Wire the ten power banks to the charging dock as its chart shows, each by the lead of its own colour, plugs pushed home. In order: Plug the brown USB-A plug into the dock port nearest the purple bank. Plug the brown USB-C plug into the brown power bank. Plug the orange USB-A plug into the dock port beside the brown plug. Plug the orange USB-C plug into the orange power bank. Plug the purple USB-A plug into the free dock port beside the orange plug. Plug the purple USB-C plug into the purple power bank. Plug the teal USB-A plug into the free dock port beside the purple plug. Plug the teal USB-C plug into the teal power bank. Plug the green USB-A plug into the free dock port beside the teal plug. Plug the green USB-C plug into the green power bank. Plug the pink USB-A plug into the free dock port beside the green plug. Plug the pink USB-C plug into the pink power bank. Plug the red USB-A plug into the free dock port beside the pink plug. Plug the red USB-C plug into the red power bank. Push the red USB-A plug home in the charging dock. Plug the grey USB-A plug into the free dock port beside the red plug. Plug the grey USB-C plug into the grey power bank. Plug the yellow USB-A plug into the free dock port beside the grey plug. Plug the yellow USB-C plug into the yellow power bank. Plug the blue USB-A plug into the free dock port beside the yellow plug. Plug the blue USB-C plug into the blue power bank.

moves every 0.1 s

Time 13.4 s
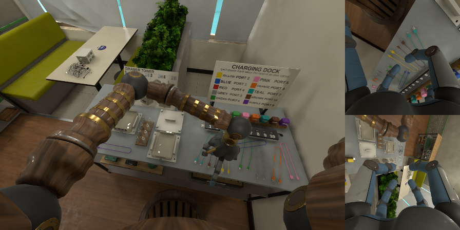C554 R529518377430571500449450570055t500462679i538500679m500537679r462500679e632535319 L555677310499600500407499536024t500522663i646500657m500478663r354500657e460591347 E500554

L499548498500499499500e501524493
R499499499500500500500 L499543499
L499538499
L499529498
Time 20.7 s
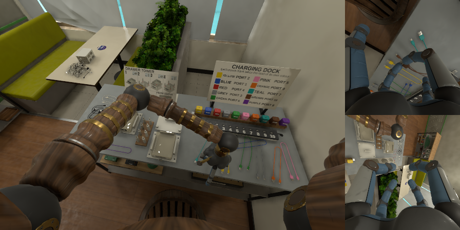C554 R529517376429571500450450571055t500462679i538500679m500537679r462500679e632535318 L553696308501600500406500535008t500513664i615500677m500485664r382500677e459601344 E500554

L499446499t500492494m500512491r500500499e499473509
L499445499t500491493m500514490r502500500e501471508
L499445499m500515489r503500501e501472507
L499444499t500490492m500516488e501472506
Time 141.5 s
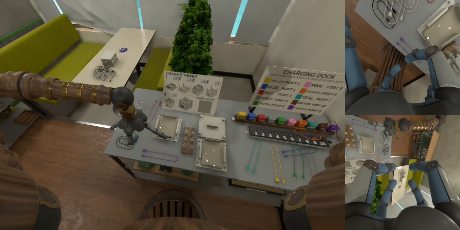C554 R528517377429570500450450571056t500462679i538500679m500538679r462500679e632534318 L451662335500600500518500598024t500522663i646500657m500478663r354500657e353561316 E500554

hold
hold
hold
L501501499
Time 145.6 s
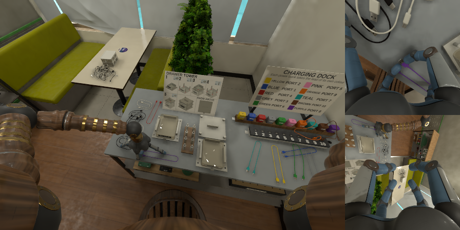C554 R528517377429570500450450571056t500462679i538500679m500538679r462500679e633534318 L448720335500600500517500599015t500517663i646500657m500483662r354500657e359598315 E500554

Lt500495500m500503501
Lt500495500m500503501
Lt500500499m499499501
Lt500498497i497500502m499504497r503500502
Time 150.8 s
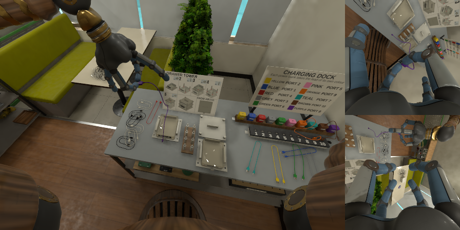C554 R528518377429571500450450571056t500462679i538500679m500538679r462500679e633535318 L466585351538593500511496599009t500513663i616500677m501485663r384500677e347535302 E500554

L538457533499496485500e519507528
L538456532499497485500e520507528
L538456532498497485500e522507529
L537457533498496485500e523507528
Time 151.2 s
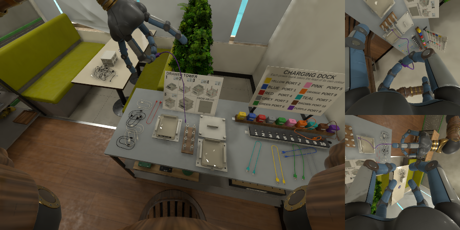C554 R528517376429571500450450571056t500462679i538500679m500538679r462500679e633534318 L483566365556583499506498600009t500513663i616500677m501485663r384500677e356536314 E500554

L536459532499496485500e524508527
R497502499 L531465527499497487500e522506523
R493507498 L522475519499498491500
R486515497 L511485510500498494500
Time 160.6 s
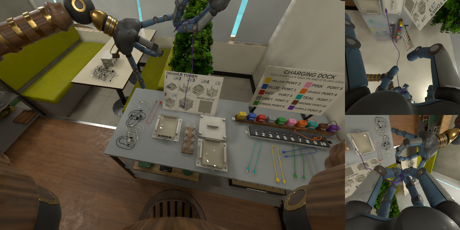C554 R504547380438575523475453585011t500482679i514499679m501512680r483499679e633536319 L483580382580558510454550573039t500530663i644500659m500471663r354500657e348553309 E500554

R509498506497531495500t500505497r508499496 L500544497480479490500
R509498506498532496500e494469492 L500544498480479490500
R509499506499532497500i494498497e489489507 L500543498479480489500
R508499507501531498500e486498514 L501542498479481488500
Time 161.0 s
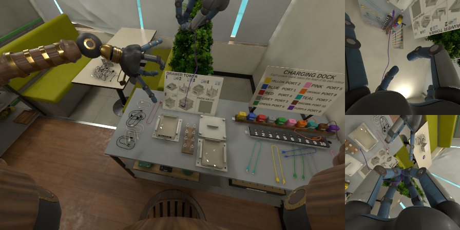C554 R508547384456579543510456590010t500482678i514499678m501512679r484499679e631523315 L483597382585550518447574542039t500530663i644500659m500471663r354500657e343561303 E500554

R508499507502531499500e483498515 L502542497479482487500
R508499506504532501500e482495514 L501540496479483486500
R508499505506532502500e479498517 L501539496478484486500
R507499504507530502500e476503521 L502538496478486485500
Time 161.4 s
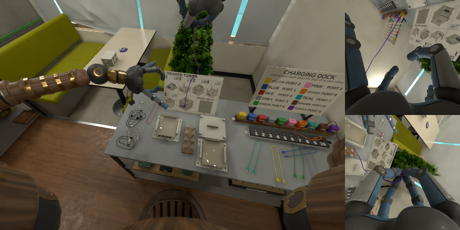C554 R513547388484575564554452569011t500482678i514499678m501512679r484499679e624521321 L484617382589538526462592496039t500530663i644500659m500471663r354500657e341572299 E500554

R507499504507528503500e475504521 L502538496478487484500
R506500504506522502500 L502537497477489484500
R504500502504514501500 L502535496477490483500
R503499500502507500500 L503533496477492482500
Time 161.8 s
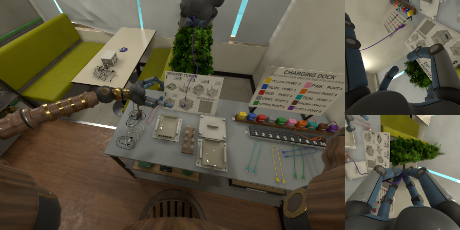C554 R516547390500570572572450548011t500482678i514499678m501512679r484499679e617520326 L485633380592524530490590458039t500530663i644500659m500471663r354500657e342596292 E500554

L504531495477494482500e517563479
Rt500503498i495499498r506499497 L504528495476497482500e520556481
L504527496476500482500
Rt500504498 L504524497476502482500e530556481
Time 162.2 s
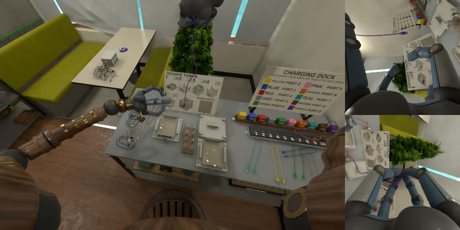C554 R516546391501570572572450547011t500481678i514499679m501512679r484499679e616520326 L486645379596508527515568428039t500530663i644500659m500471663r354500657e350622282 E500554

R501500499 L504521496476504482500e537557481
L504519496477507483500e541552486
L504516496477509484500e543545493
L505513496477512486500e543537500
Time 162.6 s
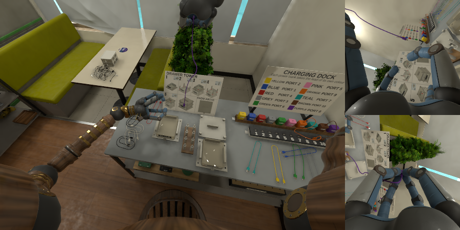C554 R516546391501570572572450547011t500481678i514499679m501512679r484499679e616520326 L487652378598491516519533407039t500530663i644500659m500471663r354500657e367645275 E500554

L505511496477514487500e541528508
L508509497480514489500e534517516
L513507497483513491500e532513518
L522506498489509494500e535515513
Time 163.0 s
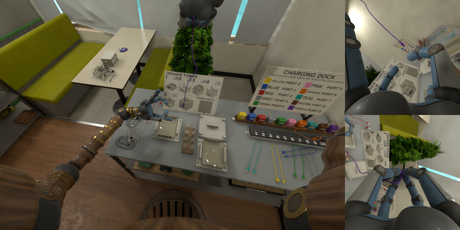C554 R516546391501570572572450547011t500481678i514499679m501512679r484499679e616520326 L491656376597478501502503400039t500530663i644500659m500471663r354500657e382654279 E500554

L528506498495504497500e530513509
L525504498e519507507
L517502499500500500500
L509500498
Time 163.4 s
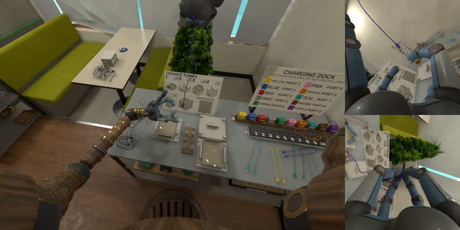C554 R516546390501570572572450547011t500481678i514499679m501512679r484499679e615520326 L501658376597476499499500400039t500530663i644500659m500471663r354500657e391658281 E500554

hold
hold
hold
hold
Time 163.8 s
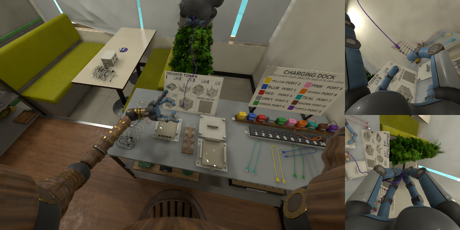C554 R516546391501570572572450547011t500481678i514499679m501512679r484499679e616520326 L501658376597476500500500400039t500530663i644500659m500471663r354500657e392658281 E500554

hold
hold
hold
hold
hold
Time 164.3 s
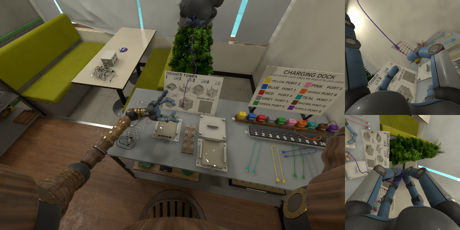C554 R516546391501570572572450547011t500481678i514499679m501512679r484499679e616520326 L501658376597476500500500400039t500530663i644500659m500471663r354500657e391658281 E500554

hold
hold
hold
hold
L504497500501506501500t500498500i502500498m500502500
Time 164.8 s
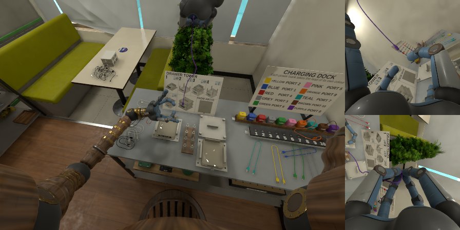C554 R516546391501570572572450547011t500481678i514499679m501512679r484499679e616520326 L501658376597476500500500400039t500530663i644500659m500471663r354500657e391658281 E500554

L508494501502513502500t500495500m500505500
L511491503503517502500t500495500
L513490504504520502500t500495500m500505500e512467561
L516488502504519502500t500495500m500505500e520470556
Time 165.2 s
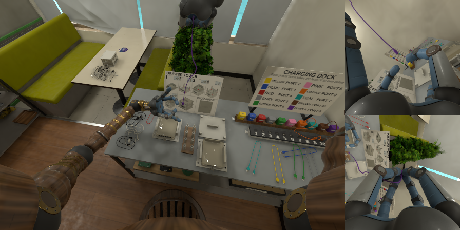C554 R516546391501570572572450547011t500481678i514499679m501512679r484499679e616520326 L504655376595478479479503402031t500525663i643500660m500475663r354500657e394648302 E500554

L519488499503516501500t500495500m500505500e527480542
L520491494502511501500t500495500m500505500e527492524
L517493492t500495500m500505500e521503507
L511496493t500495500m500505500e513507498
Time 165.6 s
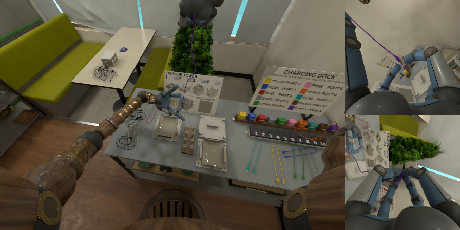C554 R516546390501570572572450547011t500481678i514499679m501512679r484499679e615519326 L513651374589482459459506409017t500518663i643500660m500481663r354500657e403644311 E500554

Lt500495500m500505500
Lt500495500m500505500
Lt500495500m500505500
Lt500495500m500506500
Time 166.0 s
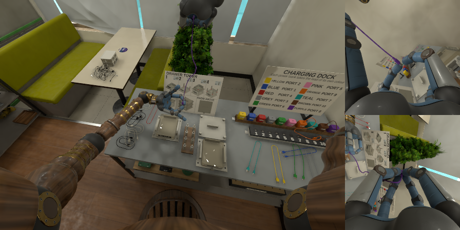C554 R516546390501570572572450547011t500481678i514499679m501512679r484499679e616520326 L514651374589481459459506409005t500512663i643500660m500487663r354500657e404645311 E500554

L500499498t500495500m500506500
Lt500496500m500506500
Lt500498497i502500498m500505496r501500501
Lt500493493i499500501m500512489r507500506
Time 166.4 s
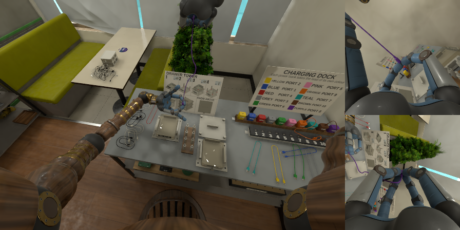C554 R516546390501570572572450547011t500481678i514499679m501512679r484499679e615519326 L514651374589481459460506409000t500509664i643500660m500490665r354500657e404646310 E500554

Lt500489488i495500504m500518482
Lt500488490i492500506r508500506
Li491500507m500517486r508500506
Li492500506r508500506
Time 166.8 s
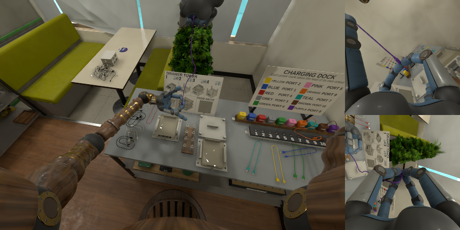C554 R516546390501570572572450547011t500481678i514499679m501512679r484499679e615519326 L514651374589481459460506409000t500508661i636500666m500492661r363500665e404645310 E500554

Lt500494496i498500501m500509494r502500501
Lt500500499i504500497m500501500r495500497
Lt500501500m500499500
Lt500502499m500499499r496500497
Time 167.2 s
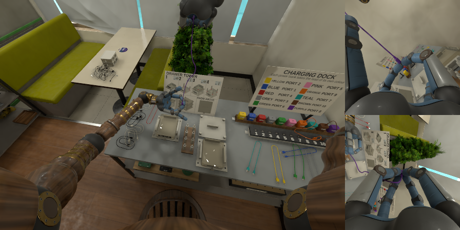C554 R516546390501570572572450547011t500481678i514499679m501512679r484499679e615519326 L514651374589481459460506409000t500509662i635500667m500491663r362500665e404645310 E500554

Lt500502499m500498498r499500499
Lt500502499m500498499r497500497
Lt500509500i504500497m500491500r495500496
Lt500514501i506500495m500486501
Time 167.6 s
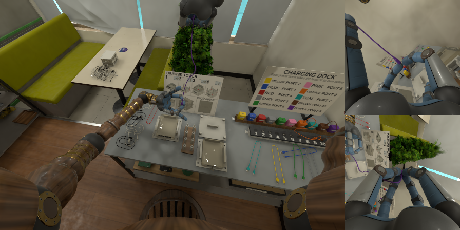C554 R516546390501570572572450547011t500481678i514499679m501512679r484499679e615519326 L514651374589481459460506409004t500512661i638500665m500489661r363500665e404645310 E500554

Lt500516501i506500494m500483501r495500496
Lt500511501i505500496r495500496
Lm500493501r495500496
Li503500498
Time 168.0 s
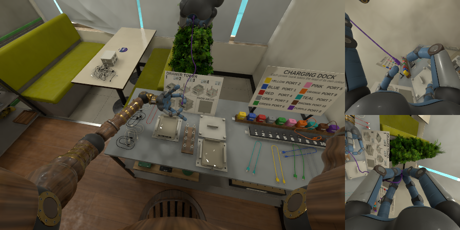C554 R516546390501570572572450547011t500481678i514499679m501512679r484499679e615519326 L514651374589481459460506409038t500529663i645500658m500471662r357500660e404645310 E500554

hold
hold
L499499499
hold
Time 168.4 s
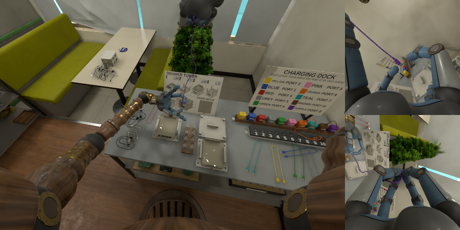C554 R516546390501570572572450547011t500481678i514499679m501512679r484499679e615519326 L514651374589481459460506409039t500530663i645500659m500471663r354500658e404645310 E500554

L495500501
L489502503i502500498
L483503506
L479503508
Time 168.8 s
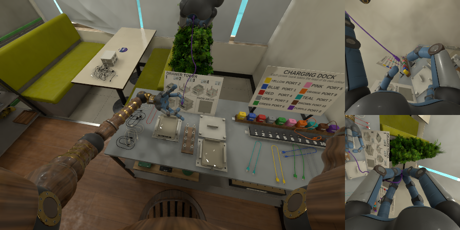C554 R516546390501570572572450547011t500481678i514499679m501512679r484499679e615519326 L509652376589481459460506409039t500530663i644500659m500471663r354500658e403645311 E500554

L477503509
L477504509
L481503507501501500500
L487501504
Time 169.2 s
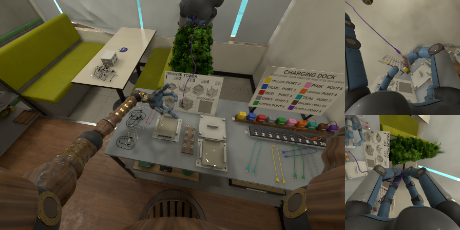C554 R516546390501570572572450547011t500481678i514499679m501512679r484499679e616519326 L500654380589481459460507409039t500530663i644500659m500471663r354500658e402643313 E500554

L493500502e500492507
hold
hold
hold
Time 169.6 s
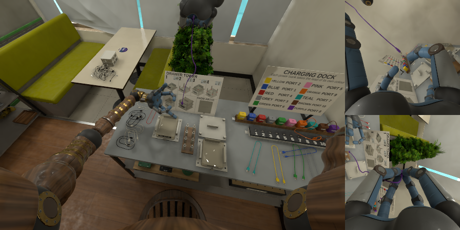C554 R516546390501570572572450547011t500481678i514499679m501512679r484499679e616519326 L498654381589482459459507409039t500530663i644500659m500471663r354500658e402641314 E500554

hold
hold
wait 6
L509497495501499500500t500495500i502500498m500505500
L519495492501498500500
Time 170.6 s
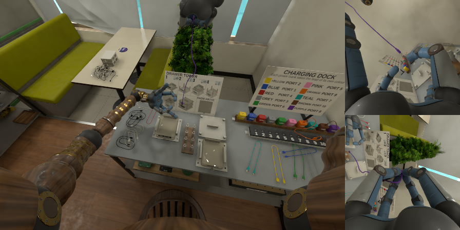C554 R516546390501570572572450547011t500481678i514499679m501512679r484499679e616519326 L501653380590482459460508409035t500527663i644500660m500473663r354500658e402642313 E500554

L525493488501498500500t500495500m500505500
L527492487501498500500t500495500m500505500e504505496
L523494489t500496500m500505500
L516497492t500495500m500505500
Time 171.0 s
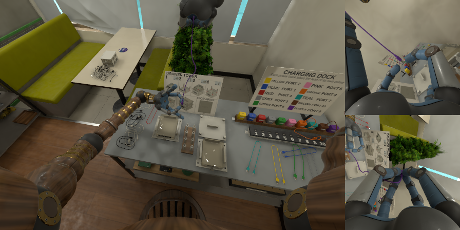C554 R516546390501570572572450547011t500481678i514499679m501512679r484499679e615520326 L511651376590483461462509408023t500521663i643500660m500479663r354500658e403645311 E500554

L508499495t500495500m500505500
L502499498t500495500m500505500
Lt500495500m500505500
Lt500495500m500505500
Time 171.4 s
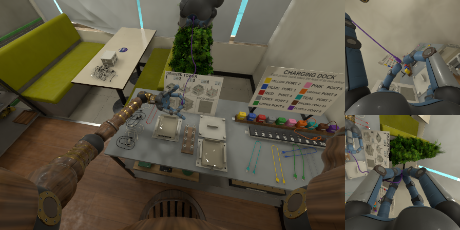C554 R516547390501570572572450547011t500481678i514499679m501512679r484499679e616520326 L512651375590482461462509408011t500515663i643500660m500484663r354500658e403646310 E500554

Lt500495500m500505500
Lt500495500m500505500
Lt500495500m500506499
Lt500495500m500506499
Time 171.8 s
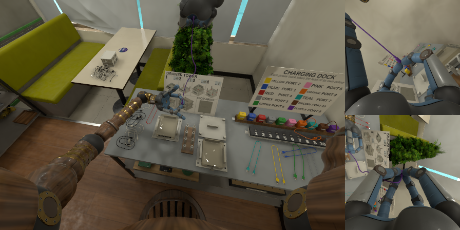C554 R516547390501570572572450547011t500481678i514499679m501512679r484499679e615520326 L512651375590482461462509408000t500509663i643500660m500489664r354500658e403646310 E500554

Lt500499498m500503497
Lt500495494i499500500m500510491r504500503
Lt500490490i496500503m500517485r507500506
Lt500489490i493500506m500517485r508500506
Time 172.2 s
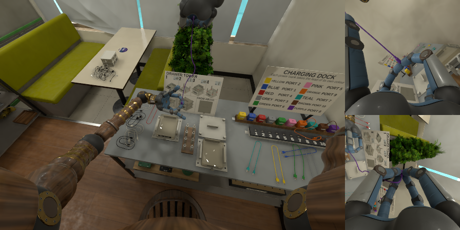C554 R516547390501570572572450547011t500481678i514499679m501512679r484499679e616520326 L512651375590482461462508408000t500508661i637500665m500492661r359500662e403646310 E500554

Lt500489492i494500505m500516487r508500506
Li495500503r508500506
Li496500503r508500505
Li497500502r508500505
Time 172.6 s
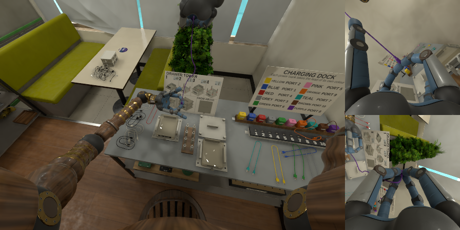C554 R516547390501570572572450547011t500481678i514499679m501512679r484499679e615520326 L512651375590482461462509408000t500508661i629500671m500492661r369500669e403646310 E500554

Lr508500505 B499495500
Lr508500505 B497486501
Lr509500505 B495475501
Li499500501r508500504 B493465501
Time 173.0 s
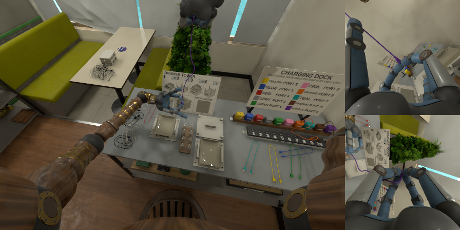C554 R516546390502570572572449547011t500481678i514499679m501512679r484499679e616519326 L514651375590482461462509408000t500508661i629500671m500492661r379500674e404646310 E500554

B492456501
Li499500500r505500502 B490450502
B489445502
B488441502
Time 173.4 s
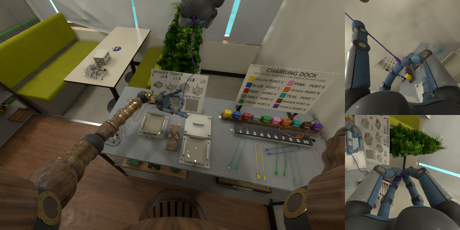C554 R516547390501570572572450547011t500481678i514499679m501512679r484499679e612520326 L513651375590482461462509408000t500508661i624500674m500492661r384500677e400646310 E500554

B488440503
B488440503
B489441502
B489445501
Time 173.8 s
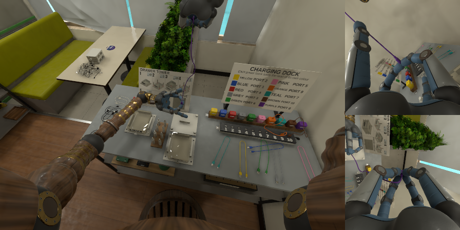C554 R516546390501570572572450547011t500481678i514499679m501512679r484499679e612520327 L512651376590482461462509408000t500508661i622500675m500492661r384500677e400646311 E500554

B490451501
B492457502
B494465502
B495475501
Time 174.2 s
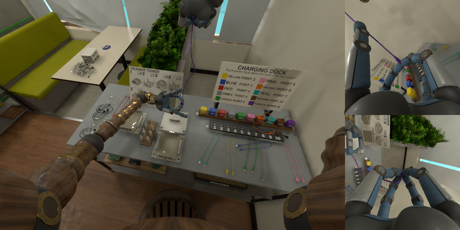C554 R515547391501570572573450547011t500481678i514499679m501512679r484499679e612520327 L512651376590483461462508408000t500508661i622500675m500492661r384500677e401646310 E500554

B497486500
hold
hold
hold
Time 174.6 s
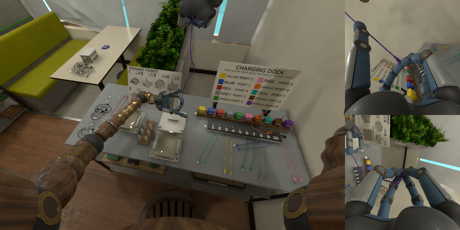C554 R515547390501570572572450547011t500481678i514499679m501512679r484499679e615519326 L512651376590482461462509408000t500508661i622500675m500492661r384500677e403646310 E500554

hold
hold
hold
hold
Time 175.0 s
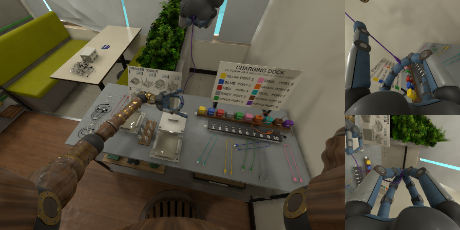C554 R516547390501570572572450547011t500481678i514499679m501512679r484499679e615520326 L512651375590482461462508408000t500508661i622500675m500492661r384500677e403646310 E500554

hold
hold
hold
hold
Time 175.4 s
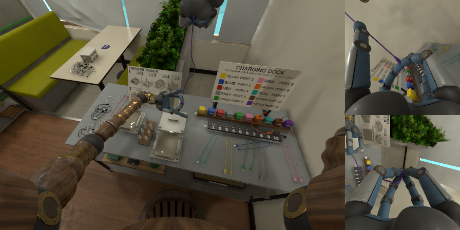C554 R516547390501570572572450547011t500481678i514499679m501512679r484499679e616520326 L513651376590482461462508408000t500508661i622500675m500492661r384500677e404646310 E500554

hold
R508505496498500501500
R517513494496501501500 L501499498t500489491i507500496m500515488
R531524491494501502500 L506499497
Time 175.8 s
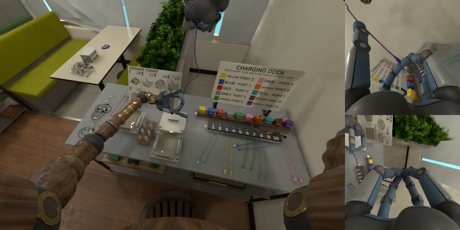C554 R521551389501572569573452549011t500481678i514499679m501512679r484499679e619522325 L513651375590482461462509408000t500507661i624500674m500492661r384500677e404646310 E500554

R542533488491501502500e537530484 L513499495500499501500
R549538487489501503500e540533478 L524499491500498502500
R549539487489502503500e540536476 L533498488500497502500
R548539487490502502500i494498497r508499496e536536475 L539498487500496502500
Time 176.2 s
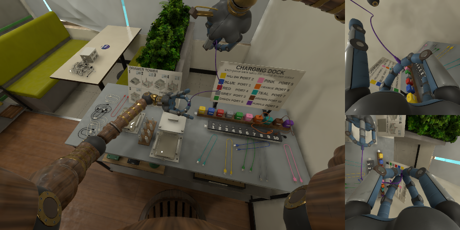C554 R541568384499582558576463554011t500481678i514499679m501512679r484499679e636536315 L524651372592485464465508407000t500507661i628500672m500491661r384500677e405648308 E500554

R546540487490502502500t500505498e533536473 L540499487499496502500
R545540489490502502500i493498497e530537472 L539499487499496502500
R545541489490501501500e528537470 L539499487499495502500
R545541489490501501500e523534470 L540499486500495502500
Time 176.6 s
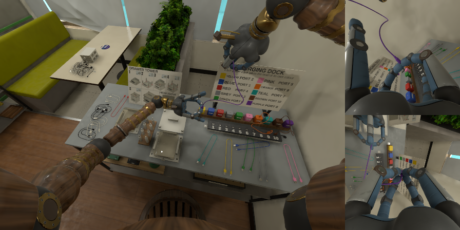C554 R559584379497588547578472556011t500481679i513499679m501512679r484499679e650552302 L540651368594487469469505405000t500507661i628500672m500491661r384500677e410651307 E500554

R545541489491502501500e520532469 L540499486500496503500
R546542490491502501500e518532468 L540498487499496503500
R546543491491502500500e517529467 L539498487499495502500
R545543491492502500500e512527470 L540498486500495502500
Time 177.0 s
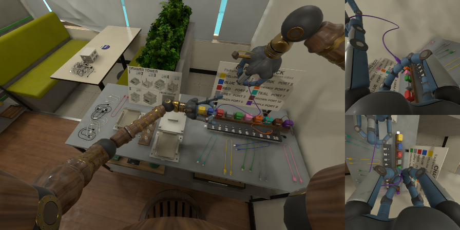C554 R582607375496594533580483558011t500481679i513499679m501512679r484499679e659567286 L560651362596491475475503403000t500507661i628500672m500491661r384500677e416652307 E500554

R544544491492502500500e511526470 L540499486500495502500
R545544491493502500500e508526471 L539499487499495502500
R545544492493502499500e506524474 L539498487499496502500
R544544492493502499500e504521477 L540498487500496503500
